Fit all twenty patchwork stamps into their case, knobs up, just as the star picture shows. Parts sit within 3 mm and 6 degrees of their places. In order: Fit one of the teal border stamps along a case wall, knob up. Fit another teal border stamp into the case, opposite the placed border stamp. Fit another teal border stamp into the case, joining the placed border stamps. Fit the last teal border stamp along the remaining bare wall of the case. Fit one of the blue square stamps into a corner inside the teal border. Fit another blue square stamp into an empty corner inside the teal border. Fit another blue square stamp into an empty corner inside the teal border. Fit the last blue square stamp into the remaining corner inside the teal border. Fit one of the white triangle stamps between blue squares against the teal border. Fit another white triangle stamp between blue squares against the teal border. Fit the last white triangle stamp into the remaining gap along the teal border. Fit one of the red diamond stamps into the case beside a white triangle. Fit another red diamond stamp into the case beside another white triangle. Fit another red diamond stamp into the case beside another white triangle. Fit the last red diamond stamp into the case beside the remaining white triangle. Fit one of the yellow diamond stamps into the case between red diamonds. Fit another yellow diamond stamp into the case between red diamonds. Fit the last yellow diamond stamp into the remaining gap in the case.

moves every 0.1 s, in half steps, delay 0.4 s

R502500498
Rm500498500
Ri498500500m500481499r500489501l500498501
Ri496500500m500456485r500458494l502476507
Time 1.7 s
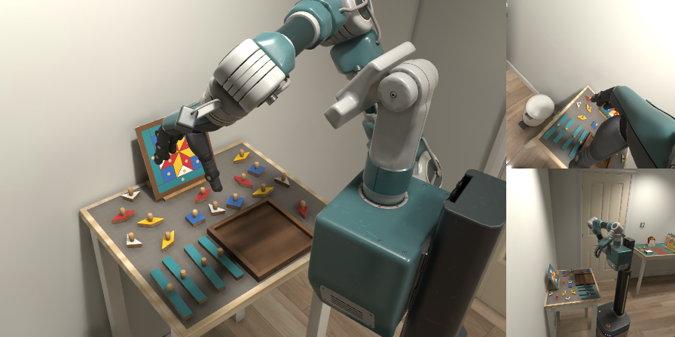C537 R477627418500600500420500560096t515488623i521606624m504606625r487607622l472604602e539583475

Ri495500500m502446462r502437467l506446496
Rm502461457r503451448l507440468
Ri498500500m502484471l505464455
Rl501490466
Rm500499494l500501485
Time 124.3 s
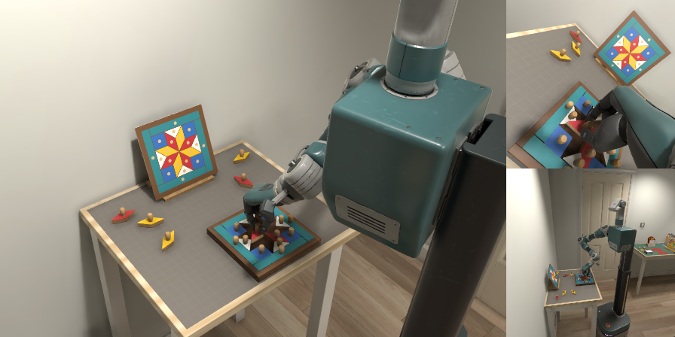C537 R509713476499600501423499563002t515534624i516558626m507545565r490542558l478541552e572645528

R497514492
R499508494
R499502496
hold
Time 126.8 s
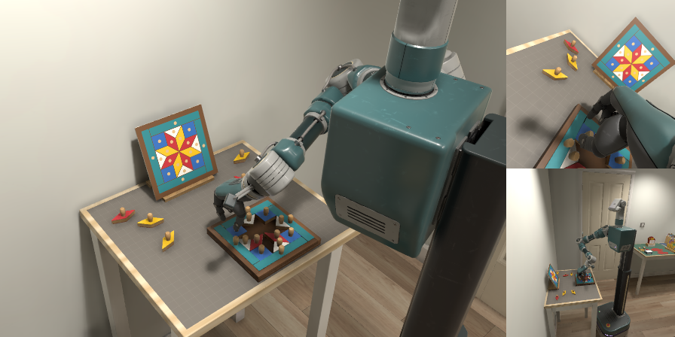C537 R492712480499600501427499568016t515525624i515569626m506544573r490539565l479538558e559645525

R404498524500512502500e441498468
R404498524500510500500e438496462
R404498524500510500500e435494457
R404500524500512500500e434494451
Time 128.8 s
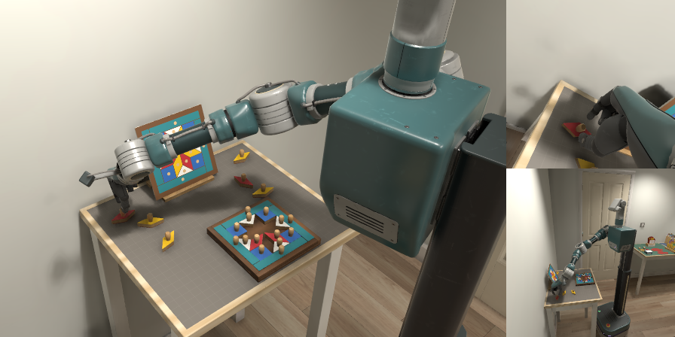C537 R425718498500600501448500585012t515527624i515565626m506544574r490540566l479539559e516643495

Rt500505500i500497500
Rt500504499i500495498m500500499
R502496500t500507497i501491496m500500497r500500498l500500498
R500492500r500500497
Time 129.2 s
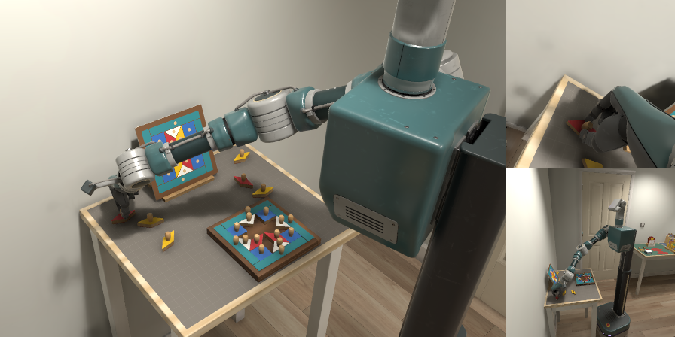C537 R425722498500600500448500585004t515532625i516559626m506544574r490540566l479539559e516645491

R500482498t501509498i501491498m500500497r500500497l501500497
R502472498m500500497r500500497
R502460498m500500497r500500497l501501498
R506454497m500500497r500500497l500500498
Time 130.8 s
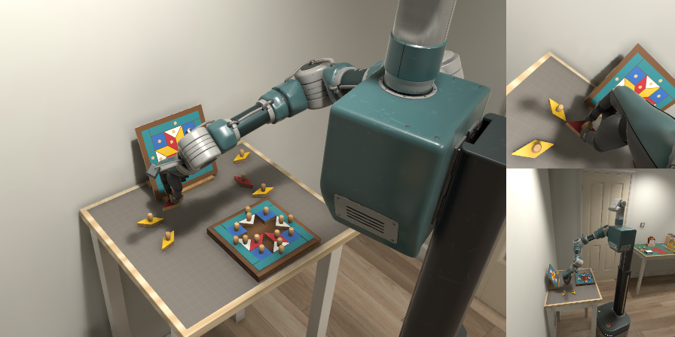C537 R460708496500600501438499578002t515533625i516557626m507544564r490541558l478541552e541641520

R605502489500488500500e584482524
R605502489500488500500e587482518
R607502489500490498500e591484511
R601504487500490498500e590482507
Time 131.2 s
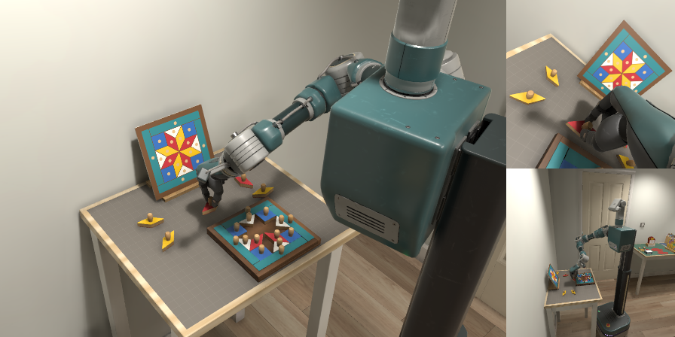C537 R483708494499600501432499573002t515533625i516557626m507544564r490541558l478541552e560641528

R581510490502490500500e573484502
R557512492
R528510496500498500500
R510504497
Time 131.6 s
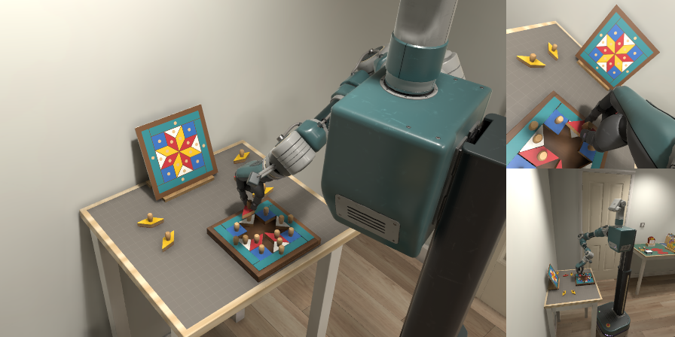C537 R503708492500600501427499568002t515533625i516557626m507544564r490541558l478541552e579637532

R500500498
hold
hold
hold
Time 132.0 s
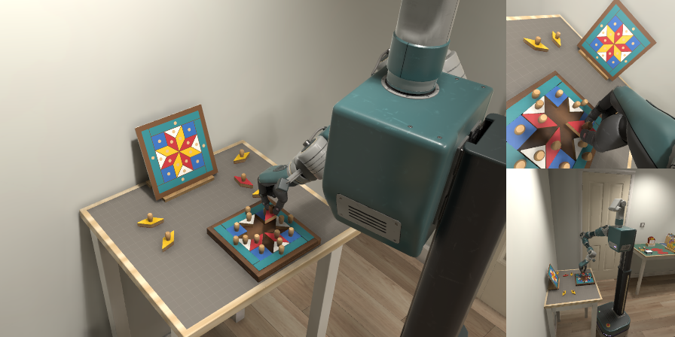C537 R517710491499600501424499564002t515533625i516557626m507544564r490541558l478541552e590635532

R498512498
R498524498500498502500
R500528498
R500526498
R500524498
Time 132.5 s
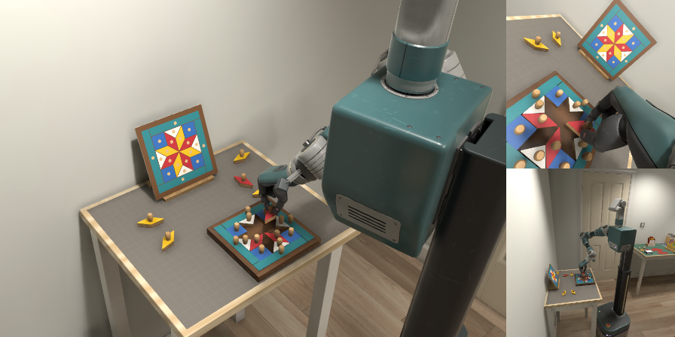C537 R517710491499600501424499564002t515533625i516557626m507544564r490541558l478541552e590635532

R502522498
R502518500t502509497r500501499
R502512502
R502506502
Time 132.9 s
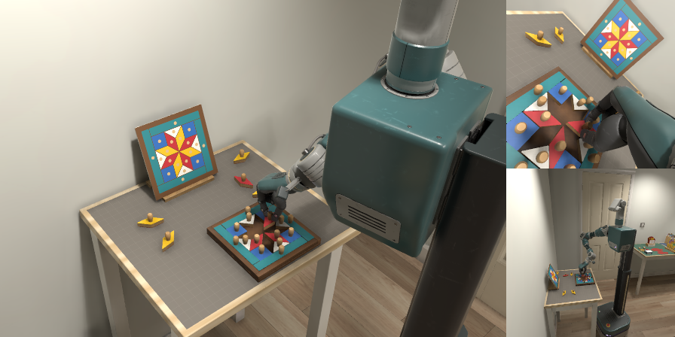C537 R516716491499600501423498564002t515533625i516557626m507544564r490541558l478541552e590638531

R502502500
hold
hold
R502500498500498500500
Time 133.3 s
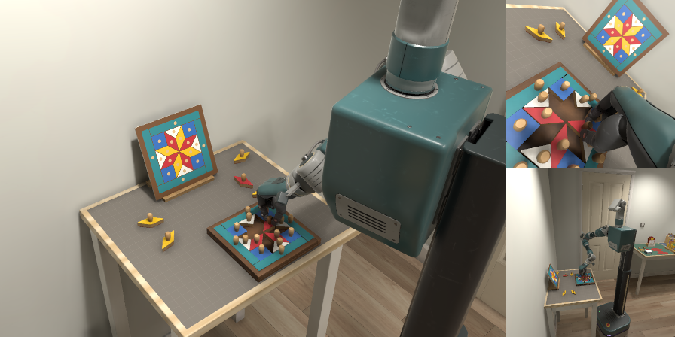C537 R516720492499600501423498564002t515533624i516557626m507544564r490542557l478541552e590639530

R502498498500496500500
R502498498
R501500496
hold
hold
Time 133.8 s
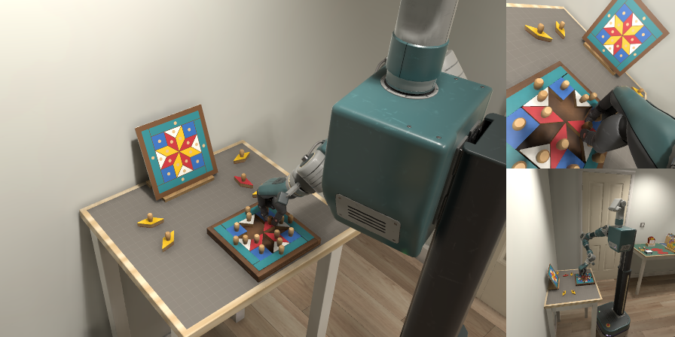C537 R517720492499600501423499564002t515533624i516557626m507544564r490542557l478541552e590639530

R500500498
hold
Rt501506499i501493498
Rt500502499i500498499
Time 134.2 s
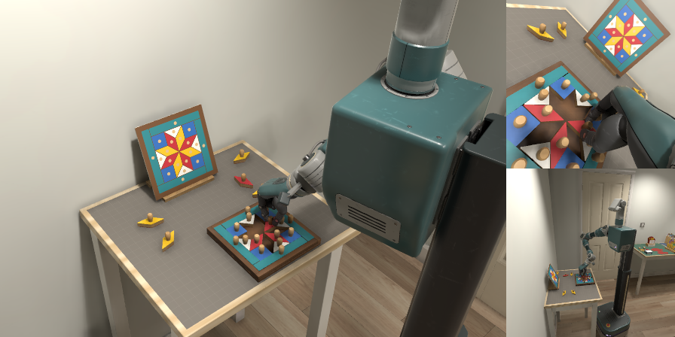C537 R517720492499600501422499562002t515533624i516557626m507544564r490542557l478541552e591639530

R500502498t500499500i500501500
Ri500502500
Rt500499500i500502500
Rt500498500i499503500
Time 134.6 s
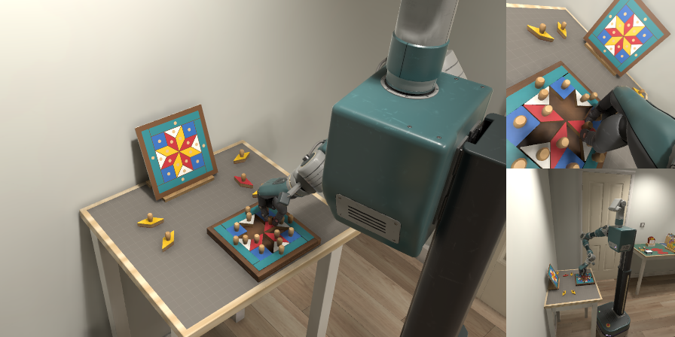C537 R517720492499600501422499562002t516533624i516557626m507544564r490542557l478541552e591639530

R500498498t500495500i499508500m500500502r500499501l500500501
R502488498t500490499i499514499r500500502
R502478498t500493500i499514499m500499507r500499506l501497503e503484508
R499470496t500498500i500504500l501497504
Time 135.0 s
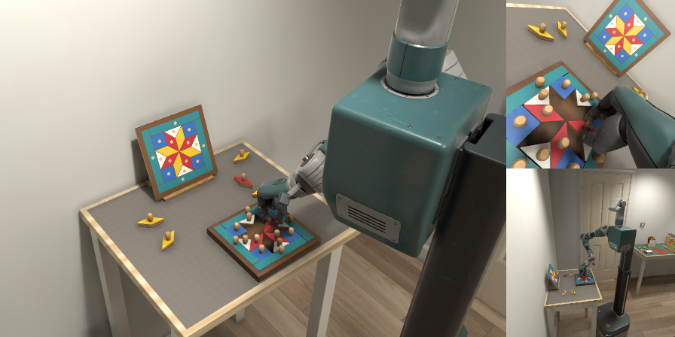C537 R517721492499600501422499562005t515531625i516558626m507544564r490542557l478541552e591639530

R498464500500498500500t500502500i500498500m500500506r500500504
R492468517m500500502r500500502
R484478541i500498500m500500502r500500502l500500501
R472488569500498500500l500500501
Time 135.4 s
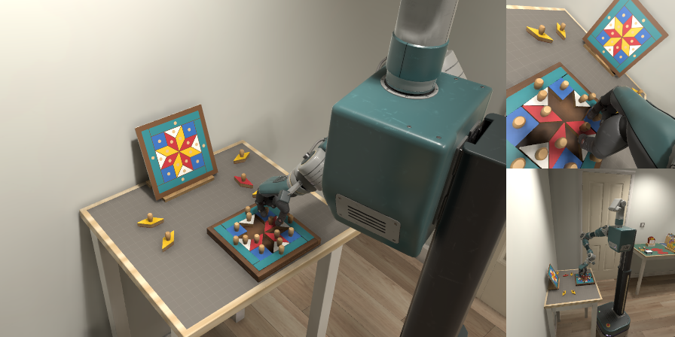C537 R517718492499600501422499562019t515523624i515571625m507544568r490541560l478540554e591638531

R463496592r500500502e512460510
R460498601500496498500r500499501l501501501
R460498603
R462504600500498500500l500501501
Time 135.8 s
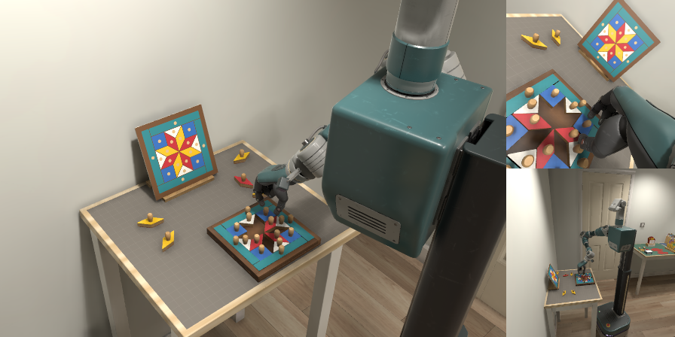C537 R515712496499600501421499562016t515525624i515569625m507543573r490541564l479538557e593633532

R463508596500498500500
R469512577l500500501e479492505
R477512552502498500500e480494505
R490508526
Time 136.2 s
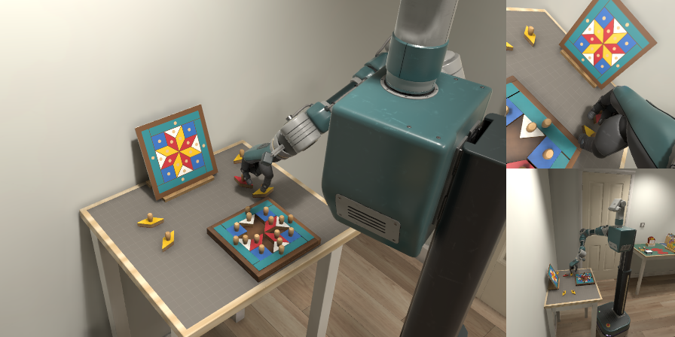C537 R507712518500600500420500560016t515525624i515569625m507543574r490540566l479539558e594626534

hold
hold
hold
hold
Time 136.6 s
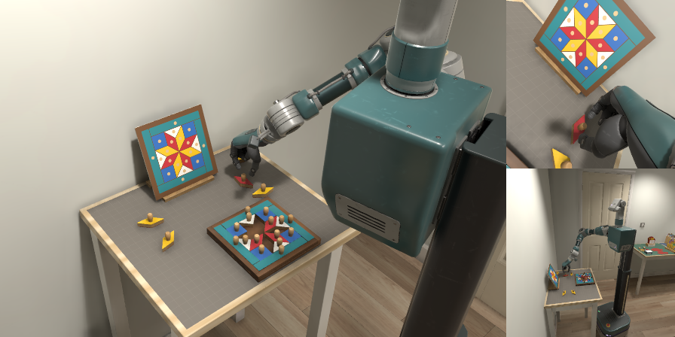C537 R500715535500600500419500559016t515525624i515569625m507543574r490540566l479539559e590624535

hold
R499516496t500504500i500495500
R501534496
R501536496t500504500i500495500
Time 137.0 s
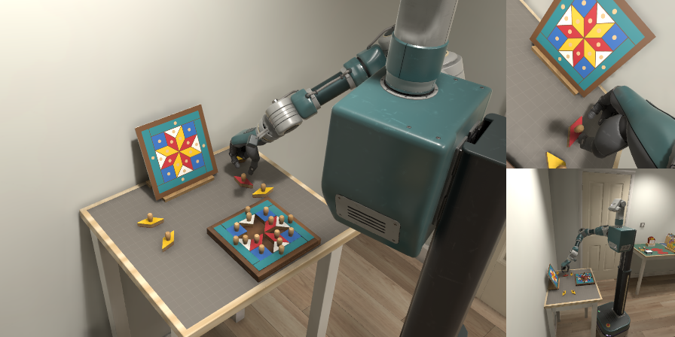C537 R500715536500600500419500559016t515525624i515569625m507543574r490540566l479539559e590624535

R502526498t500504500i501495500
R500512498i501495500
Rt500503500i501495500
Rt499504500i500495500
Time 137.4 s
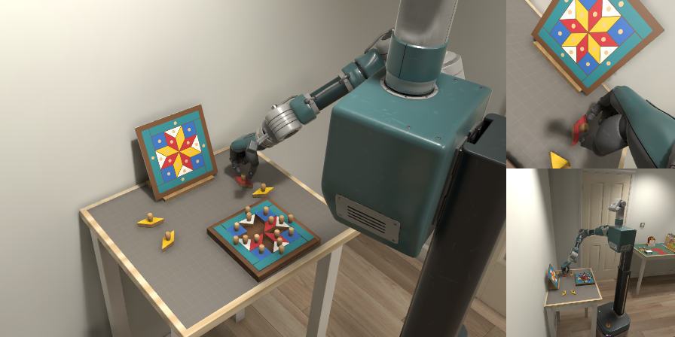C537 R500720536501600500419500559011t515528624i515565625m507543574r490540566l479539559e589626535

Ri500495500
R502496498t500501500i500497499
R502492498t501505498i501493497m500500499r500501498l500501499
R500482498t501507498i501493497m500500497r500500497l501500497
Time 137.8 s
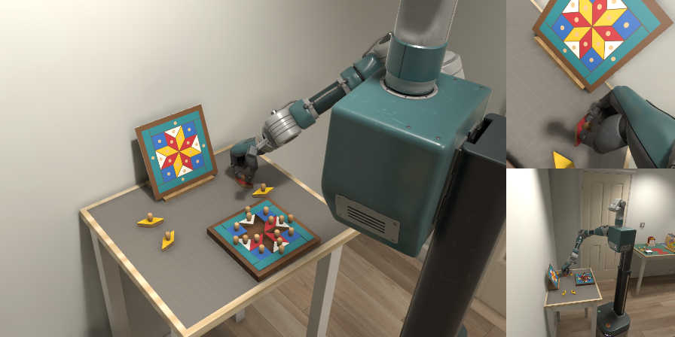C537 R500722536500600500419500558004t515532624i516559626m507543574r490540566l479539559e588628535

R499472496t501509498i501493498r500500497l501500497
R499460496m500500497r500500497l501500497
R501454496m500500497r500500497
R503456481t501507498m500500497r500500497l500500498e513474504
